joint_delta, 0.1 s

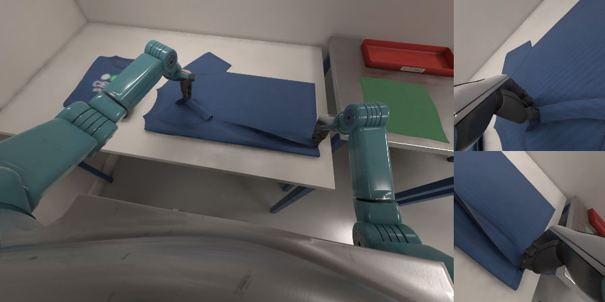R joints 23 13 -9 97 11 -86 10, 502 -245 39, -20 -1 -98, 98 0 -20, 0, tips 16 39 125, 22 51 126, 5 51 124. L joints 53 24 -39 61 34 -69 19, 614 261 49, -20 0 -98, -98 0 20, 0, tips 14 -38 125, 21 -51 126, 2 -47 124. Torso joints 329. Base. Camera 123 11 585, 45 8 -89, 18 -98 0

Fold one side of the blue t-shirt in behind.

R503498500488501506499500t504539479i496472485m500490494 L511481497447498530483501t506461479i497527486m503509494 B500500500
